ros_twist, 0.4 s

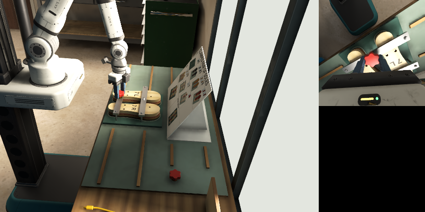R 379 24 96, -1 0 -100, 43 90 0, 40. Base. Camera 578 -1077 811, -1 82 -57, 100 5 6

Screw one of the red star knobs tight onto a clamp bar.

twist: {linear: {x: 0.000, y: 0.000, z: 0.000}, angular: {x: -0.02, y: -0.01, z: -1.08}}
gripper: {position: 0.029}
cmd_vel: {linear: {x: 0.000, y: 0.000}, angular: {z: 0.000}}
